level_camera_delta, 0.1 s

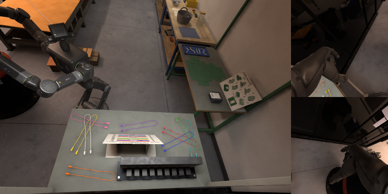R -1029 731 858, 0 100 0, -53 0 -85, 72, tips 15 -12 123, 15 106 124, 6 43 74, -10 40 67, -22 39 60. L -813 755 500, -3 100 1, 50 1 87, 49, tips 15 -2 124, 15 -88 123, 6 -44 75, -10 -40 67, -22 -39 60. Base. Camera 2057, 12 81 57, 99 -15 0

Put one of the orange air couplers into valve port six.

R500500500500500500499t500500500i500500500m500500500r500500500l500500500 L540531468502496502485t500489487i500511485m500500500r500500500l500500500 B500500500
